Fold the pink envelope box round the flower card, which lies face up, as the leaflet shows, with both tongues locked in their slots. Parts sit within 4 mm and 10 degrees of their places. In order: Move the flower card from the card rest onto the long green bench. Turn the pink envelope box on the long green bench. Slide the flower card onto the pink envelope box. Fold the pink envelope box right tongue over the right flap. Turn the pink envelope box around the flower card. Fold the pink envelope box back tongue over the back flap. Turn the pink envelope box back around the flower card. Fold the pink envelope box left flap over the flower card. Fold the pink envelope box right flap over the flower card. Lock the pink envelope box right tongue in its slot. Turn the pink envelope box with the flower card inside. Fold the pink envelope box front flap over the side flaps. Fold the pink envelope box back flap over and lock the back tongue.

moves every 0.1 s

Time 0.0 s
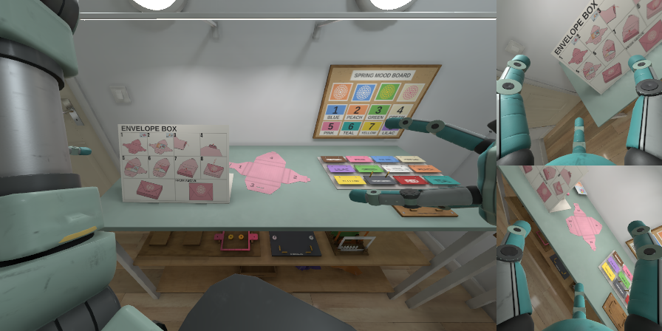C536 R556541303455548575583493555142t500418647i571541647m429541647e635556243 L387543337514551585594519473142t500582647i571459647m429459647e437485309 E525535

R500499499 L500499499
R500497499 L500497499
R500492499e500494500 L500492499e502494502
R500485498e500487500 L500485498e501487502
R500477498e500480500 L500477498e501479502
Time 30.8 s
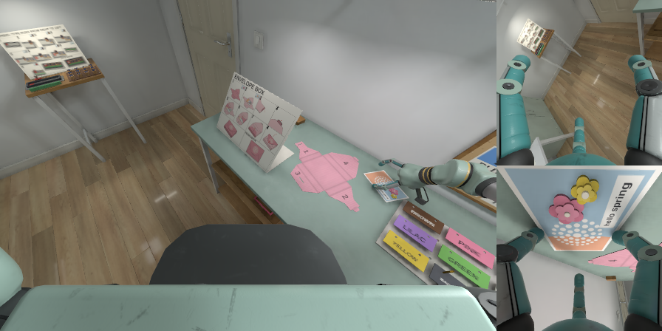C552 R646647349490584553407473525102t500436647i550531647m453527647e642566254 L352537282477550583597519515142t500582647i571459647m429459647e409479279 E500552

Rt500501500i498497500m499501500
Ri499497500m497501500
Ri500498500m497501500
Rt500501500m498501500
Rt500499500m498501500
Ri500498500
hold
Ri501499500
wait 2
R500498499
R500497499
R500496499
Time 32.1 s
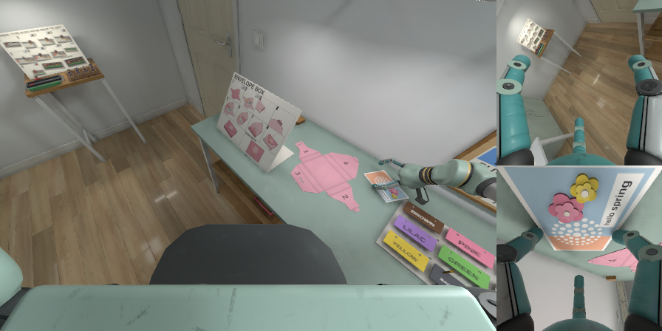C552 R646646349490584553407473525106t500435647i551531646m449529647e642566254 L352537282477550583597519515142t500582647i571459647m429459647e409479279 E500552

R499495499
R499494499
R499493500t500501500i503501501m496503500
R499493500i504502500m495503499
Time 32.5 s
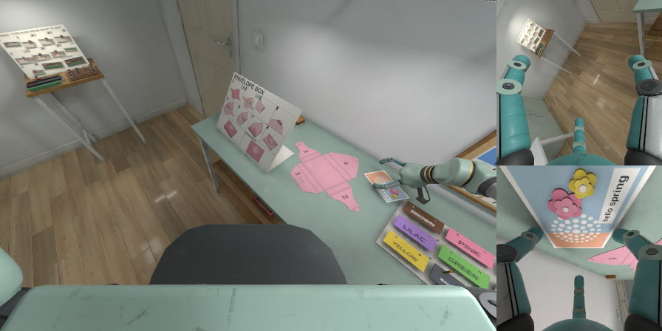C552 R646645349490584554407473525109t500436647i553531647m447530647e642565254 L352537282477550583597519515142t500582647i571459647m429459647e408478279 E500552

hold
hold
hold
R501497489
R503496479t500493500i506503500m494503500
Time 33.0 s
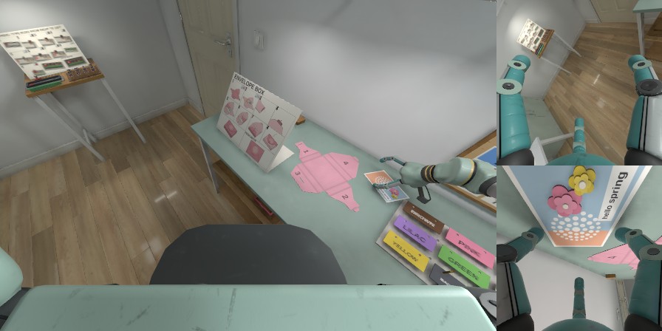C552 R646644348490584554407473525112t500436647i555532647m444532646e642565253 L352537282477550583597519515142t500582647i571459647m429459647e408478278 E500552

R505495472
R505496472
R505497474
R504498476
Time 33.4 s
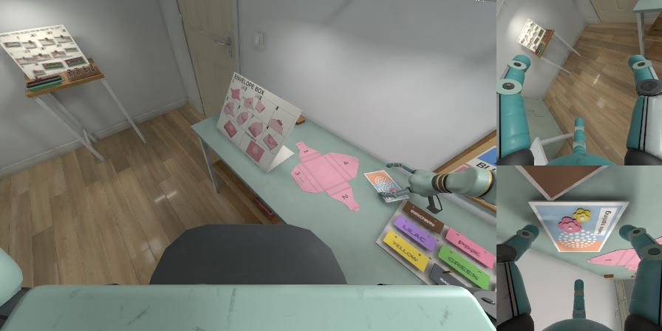C552 R648643338490584554407473525125t500429647i561535647m439535646e644559246 L352537282477550583597519515142t500582647i571459647m429459647e408478279 E500552

R503501482
R502504488
R500505494
R500505497
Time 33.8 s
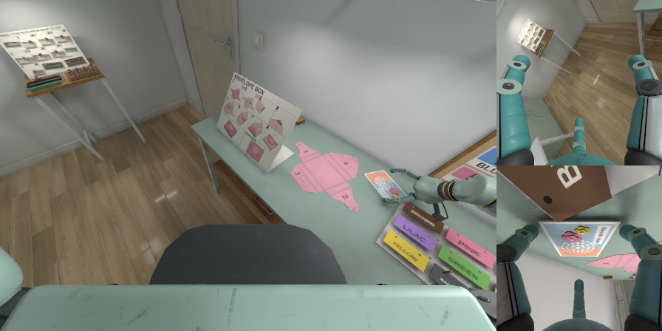C552 R649645333490584554407473525125t500429647i561535647m439535646e644557243 L352537282477550583597519515142t500582647i571459647m429459647e408479279 E500552

R499504499
R499503499
hold
hold
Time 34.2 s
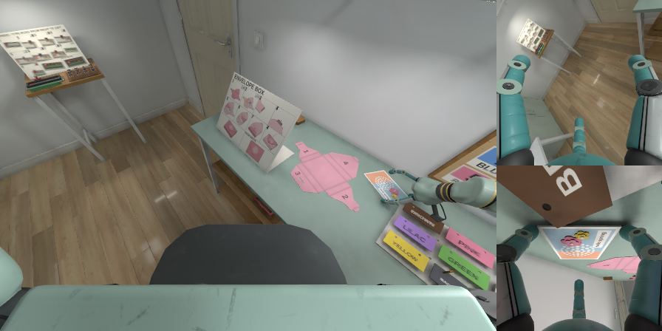C552 R649646333490584554407473525125t500429647i561535647m439535646e644558244 L352537282477550583597519515142t500582647i571459647m429459647e409479279 E500552

Ri501500500
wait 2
Rt500506500i496497500m505498500
Rt500505500
hold
Rt500500501i498498501m502499501
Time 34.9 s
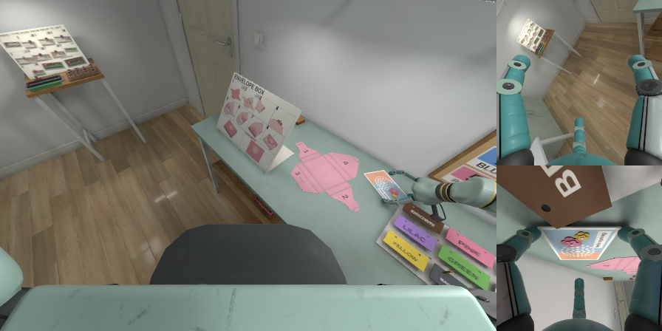C552 R649646333490584553407473525118t500432647i558534647m444533647e644558244 L352537282477550583597519515142t500582647i571459647m429459647e409479279 E500552

Rt500502501i496497501m503498501
Rt500503500i495496501m504497501
hold
Rt500504500m503498500
Rt500503500i496497500
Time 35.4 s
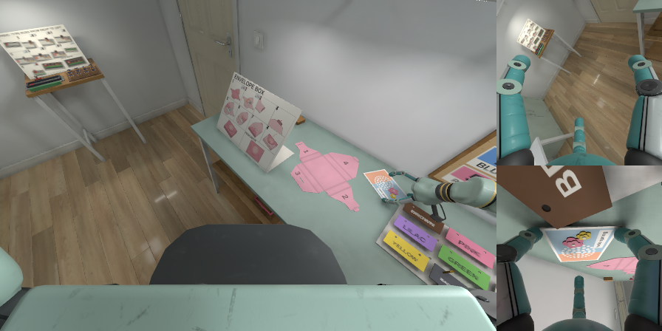C552 R649646333490584553407473525110t500435647i555532647m448530647e644558244 L352537282477550583597519515142t500582647i571459647m429459647e408479279 E500552

Rt500503500i496498500m502499500
Ri497498500
Ri498498500
Rt500501500i499498500m499500500
Ri500498500m499501499
hold
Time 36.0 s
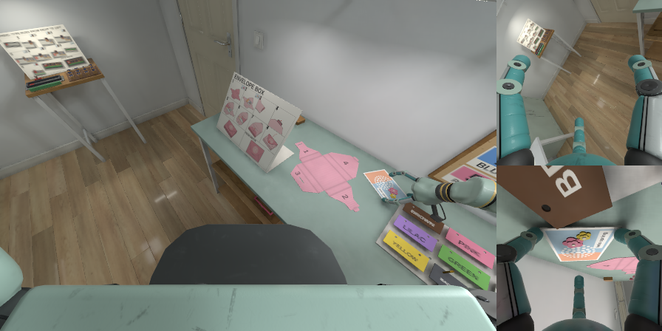C552 R649646333490584554407473525109t500435647i554532647m448530647e644558244 L352537282477550583597519515142t500582647i571459647m429459647e408479279 E500552

Rm499501500
hold
Ri500499500
R500499498m499500500
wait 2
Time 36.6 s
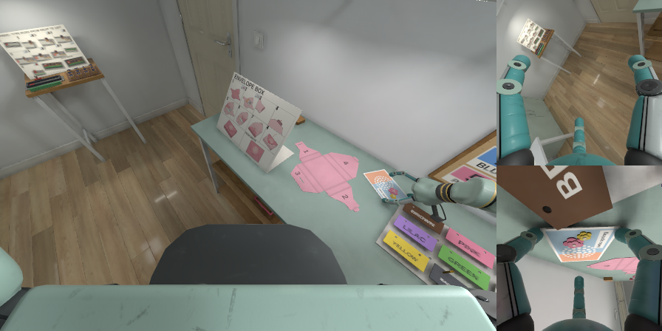C552 R649647333490584554407473525110t500436647i555532647m447530647e644558244 L352537282477550583597519515142t500582647i571459647m429459647e408479279 E500552

Rt500500501
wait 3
R499499499500499499500t500500499
R500499499500497499500
R500499500500495499500
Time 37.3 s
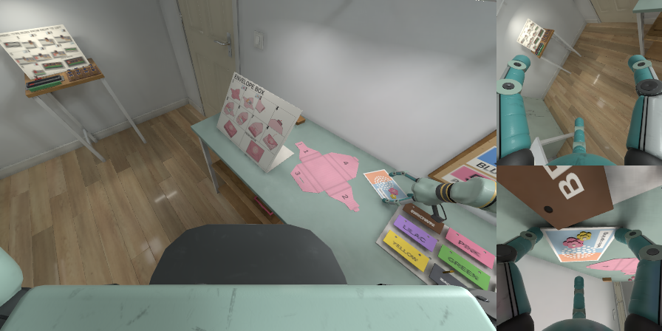C552 R649647333490584553406474523111t500435647i554532647m447530647e644558244 L352537282477550583597519515142t500582647i571459647m429459647e409479279 E500552

R501499501500492500500i500499500
R501499502500489500500
R502498503500486500500
R501498504501483500500i501500500m498502500
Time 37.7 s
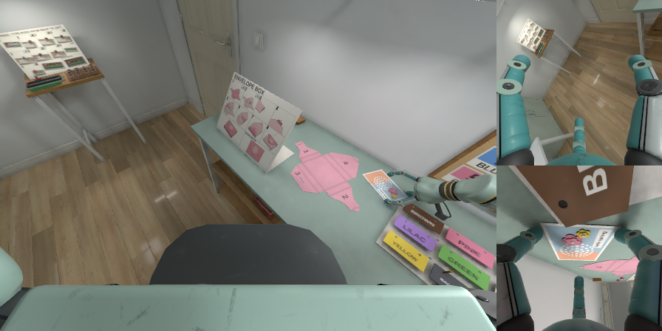C552 R650647334482584551404474509111t500435646i554532647m447530647e644560246 L352537282477550583597519515142t500582647i571459647m429459647e408479279 E500552

R501498505501482500500i503500500m497502500
R501498504501482500500
R500498503500488499500
R500499501500494499500
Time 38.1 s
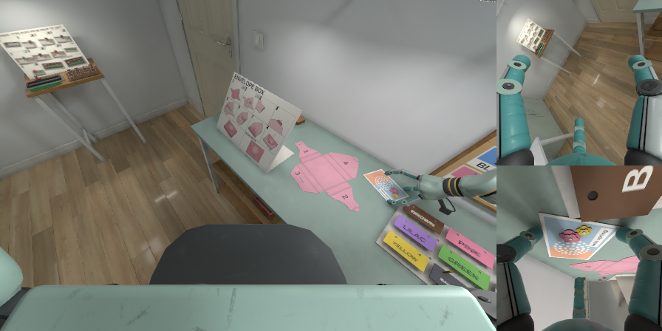C552 R650646335472584547404474491114t500435646i556533647m444532647e643564250 L352537282477550583597519515142t500582647i571459647m429459647e408479279 E500552

hold
hold
hold
R499491499t500504500i497496500m503498499
R498484499501499500500
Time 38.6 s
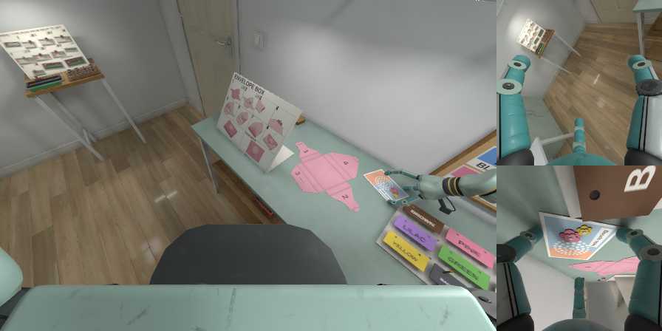C552 R650646335472584546404474490113t500436646i556533647m445532647e643564250 L352537282477550583597519515142t500582647i571459647m429459647e408479279 E500552

R490477501503495498500t500502500i499499500m500500499
R481475503506490495500t500507501i492496501m507496501
R473476505508486493500t500501500i498500500m501500500
R469478506510484493500t500503500i493496500m508495500
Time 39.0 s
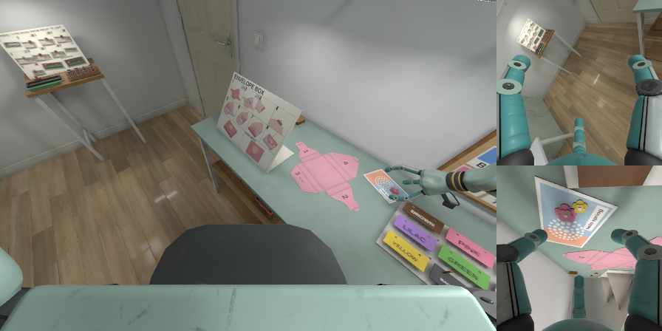C552 R644638337472583549404480478101t500442647i550529647m449529647e644559247 L352537282477550583597519515142t500582647i571459647m429459647e408479279 E500552

R467480506510483493500t500498500i502501500m498501500
R467480506511482492500
R467480506511482492500
R468479506511482492500
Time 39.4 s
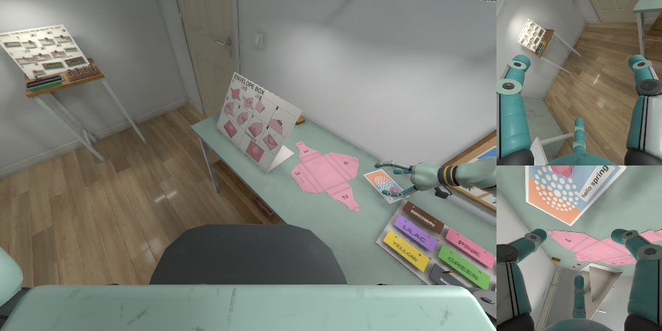C552 R632631340468579553411494455104t500440647i552530647m448530647e644556244 L352537282477550583597519515142t500582647i571459647m429459647e408479279 E500552

R467480506510482492500
R467480506510482492500
R467480507510483492500
R468480507511483492500
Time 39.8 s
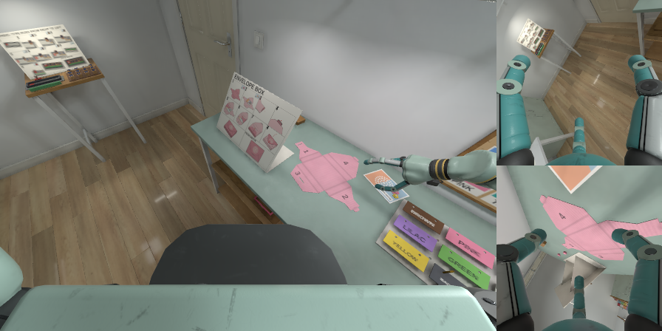C552 R620624342464575555423510436104t500440647i552530647m448530647e645555244 L352537282477550583597519515142t500582647i571459647m429459647e409479279 E500552

R468480507510482493500
R469481506511480491500
R478486504515473483500
R490493501521464474500
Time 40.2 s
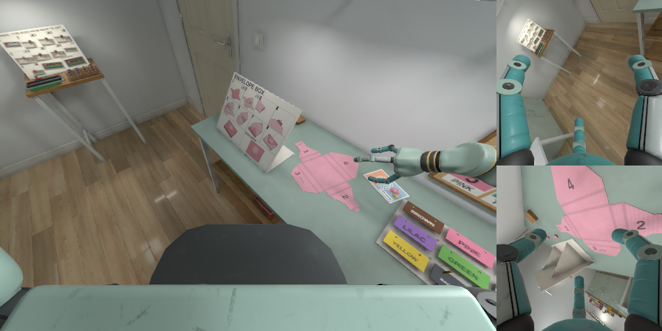C552 R609617345459572556446530422104t500440647i552530647m448530647e644555245 L352537282477550583597519515142t500582647i571459647m429459647e409479279 E500552

R498498499524458468500
R500499498525456466500
R500499499526455465500
R500498499526455465500
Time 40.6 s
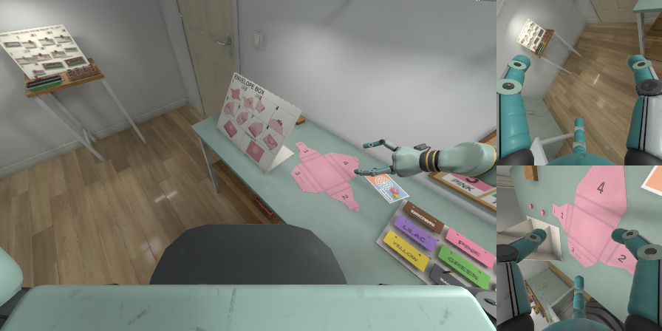C552 R609617345459572556512565425104t500440647i552530647m448530647e644555245 L352537282477550583597519515142t500582647i571459647m429459647e409478279 E500552

R500498499526455465500
R499499499526455465500
R499499499525455465500
R499499499524458467500
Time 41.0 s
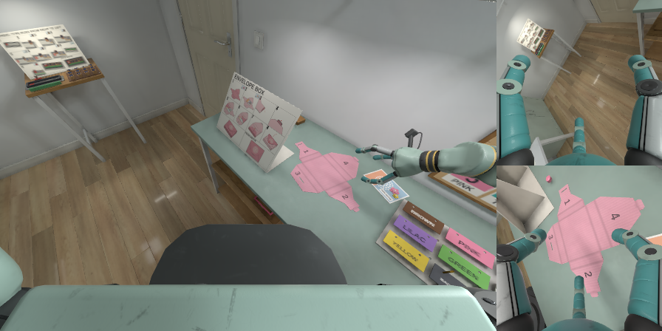C552 R609617345459572556574562474104t500440647i552530647m448530647e644555245 L352537282477550583597519515142t500582647i571459647m429459647e409479279 E500552

R500498499516472478500
R500498499508487490500
R500498499
hold
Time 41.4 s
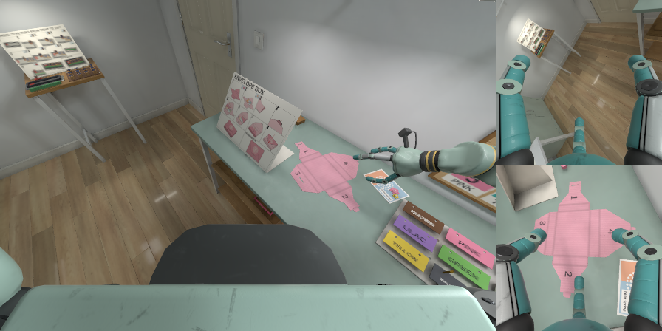C552 R609617345459572556588548502104t500440647i552530647m448530647e644555245 L352537282477550583597519515142t500582647i571459647m429459647e409479279 E500552

R499499499500500500500
B500499499
B496493494
B488483484
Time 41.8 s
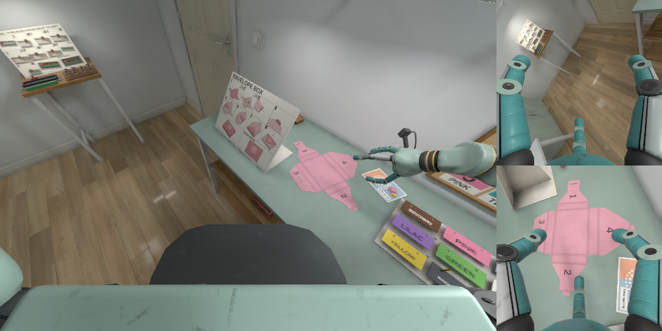C552 R609617345459572556588548502104t500440647i552530647m448530647e646555244 L352538282477550583597519515142t500582647i571459647m429459647e410478278 E500552

B479471472
R507499494 B473461463
B468454457
B466451455
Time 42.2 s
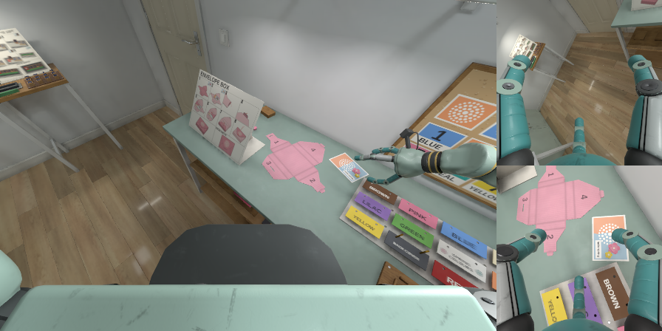C552 R610617344459572556588548502104t500440647i552530647m448530647e641555248 L353537281477550584597519515142t500582647i571459647m429459647e405478277 E500552

B467452455
B470458459
B475466467
B483476477
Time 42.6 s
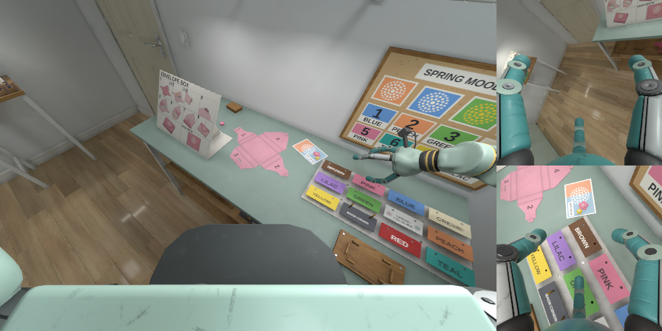C552 R608618345459572556587549502104t500440647i552530647m448530647e642555246 L351537282477550583597520515142t500582647i571459647m429459647e406479280 E500552

B492488488
hold
hold
hold
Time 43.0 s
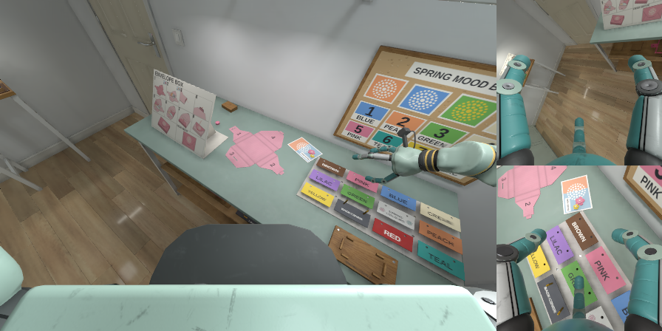C552 R608617345459572556588548502104t500440647i552530647m448530647e645556245 L351538283477550583597519515142t500582647i571459647m429459647e408479279 E500552

hold
hold
hold
hold
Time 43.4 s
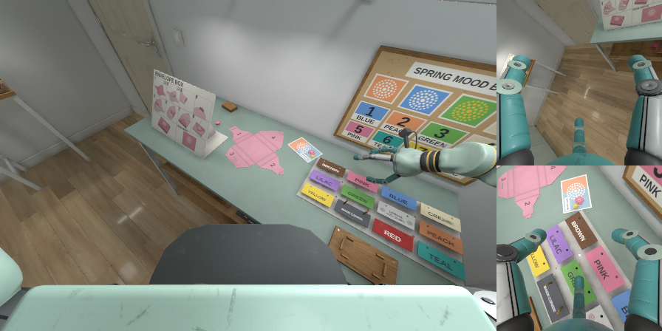C552 R609617345459572556587548502104t500440647i552530647m448530647e644555245 L352537282477550584597519515142t500582647i571459647m429459647e408478279 E500552

hold
hold
hold
hold
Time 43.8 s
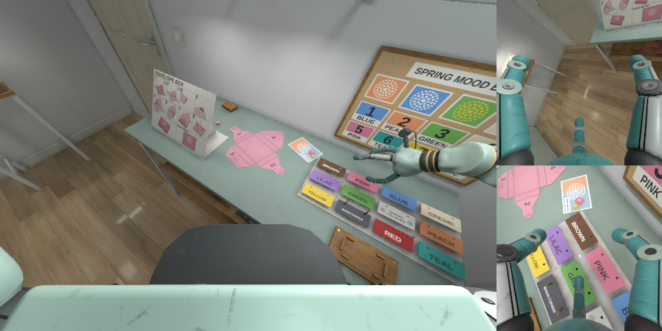C552 R609617345459572556588548502104t500440647i552530647m448530647e645555245 L352537282477550583597519515142t500582647i571459647m429459647e409479279 E500552

hold
hold
L499501498499500500500
L498502497497500501500
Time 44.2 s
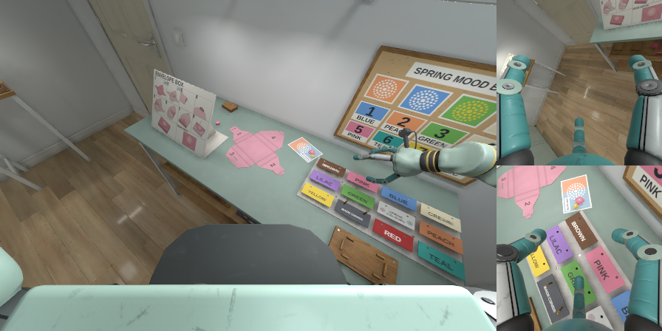C552 R609617345459572556588548502104t500440647i552530647m448530647e644555245 L352538282477551583597519515142t500582647i571459647m429459647e408479279 E500552

L497504496495500501500
L496505494494500501500
L496506493493500502500
L495507491492500502500
